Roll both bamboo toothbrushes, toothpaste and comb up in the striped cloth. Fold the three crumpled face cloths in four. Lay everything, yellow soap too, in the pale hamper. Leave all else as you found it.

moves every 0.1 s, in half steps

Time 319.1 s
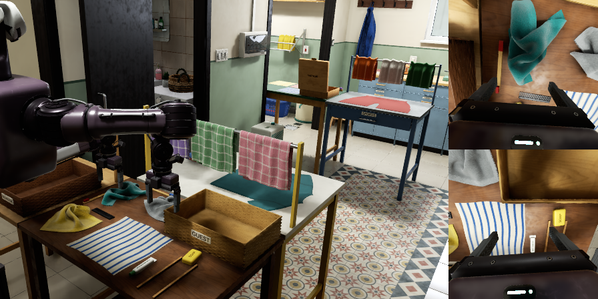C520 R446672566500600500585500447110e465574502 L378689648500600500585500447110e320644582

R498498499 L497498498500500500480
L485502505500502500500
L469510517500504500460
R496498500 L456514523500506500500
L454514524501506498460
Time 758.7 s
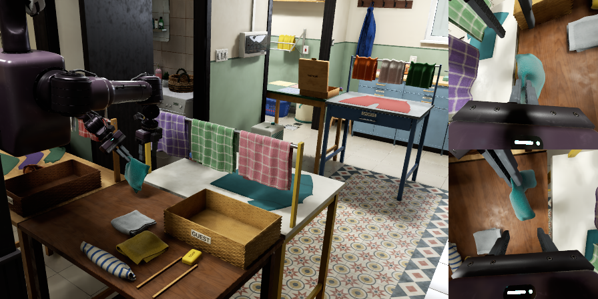C520 R419659651490599508561500579059e434570574 L397668666569572494445547431009e284585648

hold
hold
hold
R495506501502500501503
R489514507502502501504
R486516508502502501500
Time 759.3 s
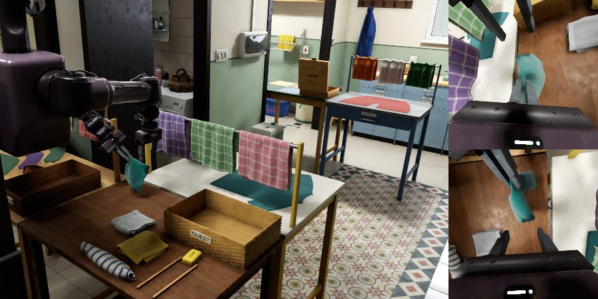C520 R418661652490599508562500579063e432571575 L397668666569572494445547431009e284585648

R487514506502500501500
R492508502
R499502497502500501500e486522504
Re488534500
Re485532503
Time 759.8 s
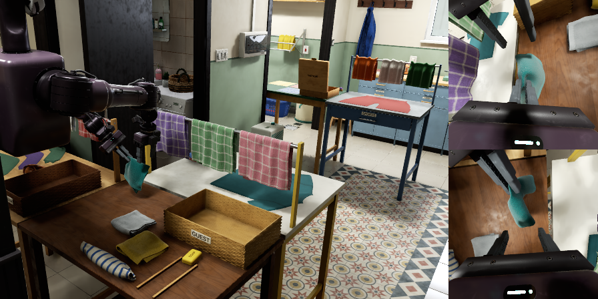C520 R416663654489599509562500578063e429576576 L397668666569572494445547431009e284585648

R500498493e484524504
Re482522503 Le509496505
Re484520504
Re485520503
Re483522502
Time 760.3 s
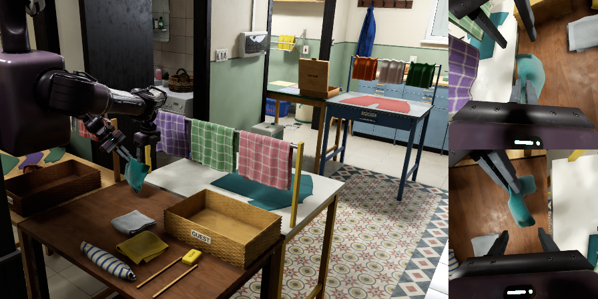C520 R416663654489599509562500578063e428583575 L397668666569572494445547431009e284584648

Re483520502
Re485516503
Re486518501
Re484520500
Re482520499
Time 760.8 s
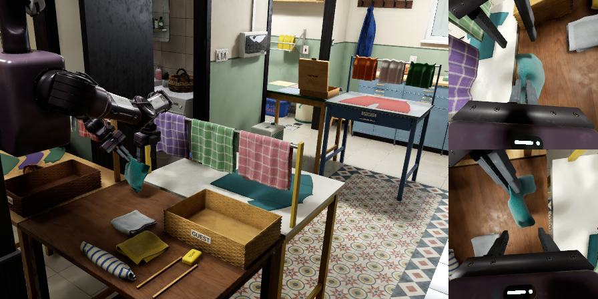C520 R416663654489599509562500579063e425590573 L397668666569572494445547431009e284584648

Re485518498
R500498496e485518498
Re482520499
R500498496500500500503e481520496
R497504498e485514498
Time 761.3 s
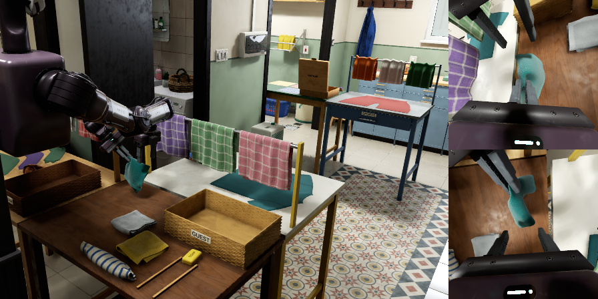C520 R416663654488599509562500579063e421597571 L397668666569572494445547431009e284584648

R491510504502502501500
R490520506
R495528501
R497532498
R497532498
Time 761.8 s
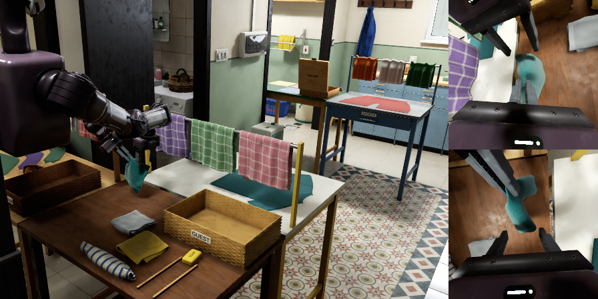C520 R414670656488599509562500578066e419599571 L397668666569572494445547431009e284584648

R497532498
R497532498
R497532498
R497532498
R498520496
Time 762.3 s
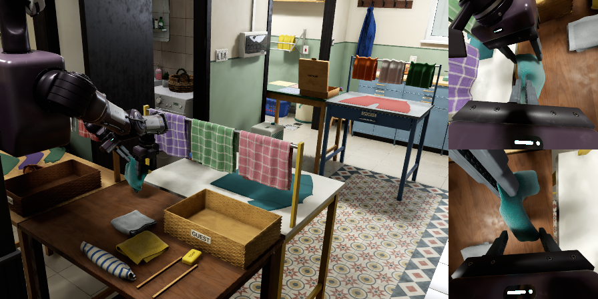C520 R414680657488599509562500578066e417599572 L397668666569572494445547431009e284584648

R499506495
hold
hold
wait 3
R497496494500498500497
R496494491
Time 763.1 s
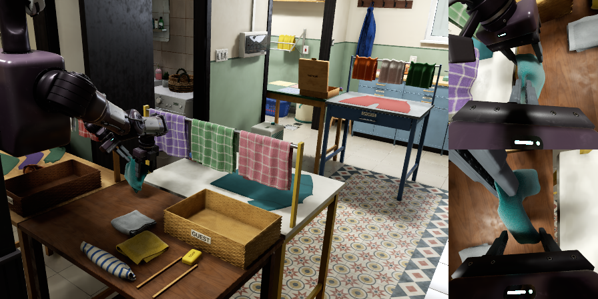C520 R413681657488599510562500578066e417599572 L397668666569572494445547431009e284584648

hold
R497496489502500501500
R497496489
R498494492500500500494
R498492492
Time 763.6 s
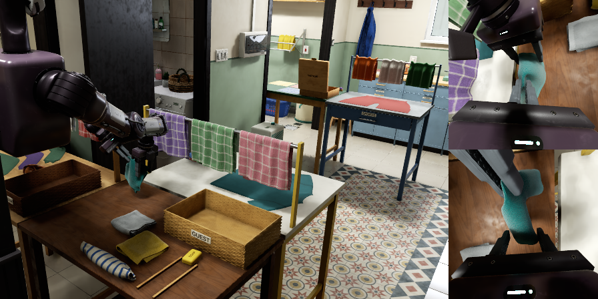C520 R413680656488599510562500579057e417601570 L397668666569572494445547431009e284584648

R496490491500500500494
R496490491
R496490491500500500494
R498490492
R498492492500500500494
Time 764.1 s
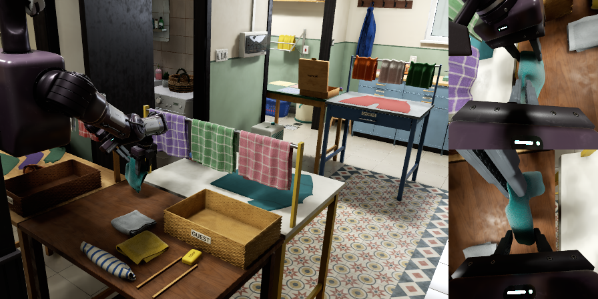C520 R412678655488599510562500579045e418602569 L397668666569572494445547431009e284584648

R496492491
R496492491502500501494
R497492494
R497492494500500500494
R498492492
